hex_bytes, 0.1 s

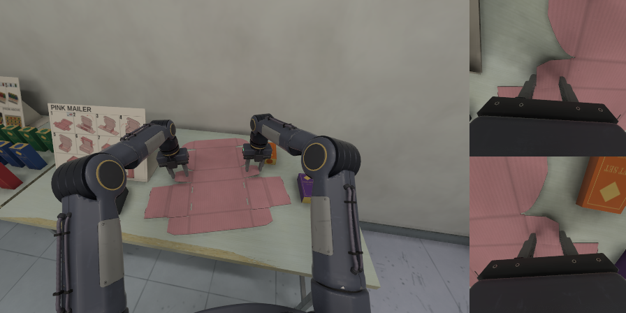R 82 580 585, -7 100 -1, 99 7 11, 47. L -231 579 549, 7 100 1, 99 -7 12, 47. Base. Camera 611, 0 66 75, 100 0 0

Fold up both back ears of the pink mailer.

7FE7B97A380080080096980084379F800800800981800800800
